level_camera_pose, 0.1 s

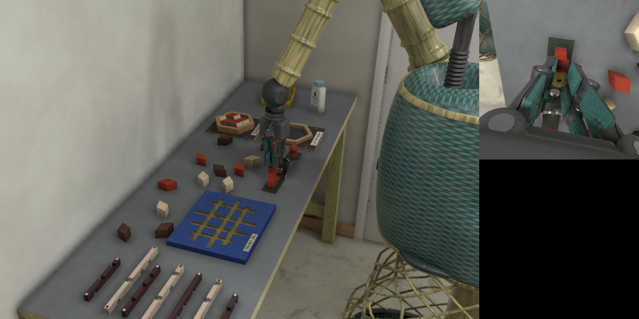R 100 856 1457, -1 100 0, -84 -1 54, 18. Base. Camera 957, 0 51 86, 100 1 0
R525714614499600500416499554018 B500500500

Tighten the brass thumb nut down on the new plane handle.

R525716614499600500418499557008
